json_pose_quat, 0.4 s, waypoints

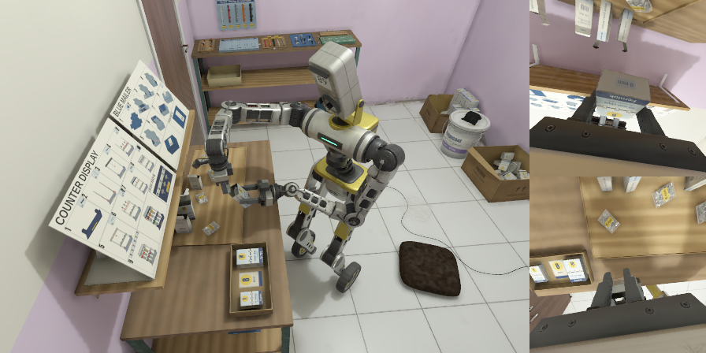R 504 -202 240, -4 2 -100, -57 -82 1, 20. L 454 -168 186, 82 -57 8, 57 82 -1, 61. Base. Camera 965 527 1104, -49 -53 -69, -70 71 -4
{"right": {"position": [0.504, -0.202, 0.240], "rotation": [0.002, -0.954, 0.298, 0.019], "gripper": 0.020}, "left": {"position": [0.454, -0.168, 0.186], "rotation": [0.699, 0.201, 0.649, -0.221], "gripper": 0.061}, "base": [0.000, 0.000, 0.000]}

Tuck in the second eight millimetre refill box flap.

{"right": {"position": [0.479, -0.185, 0.240], "rotation": [0.003, -0.954, 0.299, 0.017]}, "left": {"position": [0.454, -0.168, 0.185], "gripper": 0.059}}
